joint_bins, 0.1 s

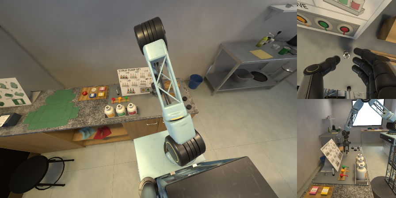R joints -11 47 -22 112 32 27 54, 661 -80 82, 0 -4 -100, 4 -100 4, 36, tips 0 -31 175, 30 29 178, 0 29 178, -30 29 178. Torso joints 659. Base. Camera 10 185 940, 56 -15 -81, -26 -97 0

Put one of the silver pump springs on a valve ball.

130 131 130 127 129 126 127 61 128 128 128 128 128 128 128 128 128 128 128 128 128 128 128 128
